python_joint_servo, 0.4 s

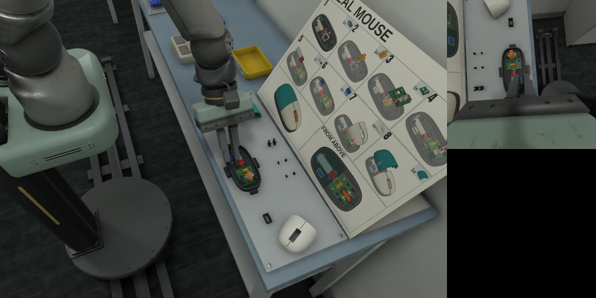R joints 48 24 23 136 -78 35 -45, 349 -265 33, -1 -47 -88, -100 2 0, 10. Torso joints 486. Camera 188 -604 558, 23 55 -80, 92 -38 1
arm.servo_j([0.845, 0.417, 0.409, 2.367, -1.369, 0.608, -0.790])
arm.gripper.move(0.010)
torso.move(0.486)

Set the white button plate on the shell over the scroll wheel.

arm.servo_j([0.883, 0.412, 0.414, 2.273, -1.201, 0.664, -0.915])
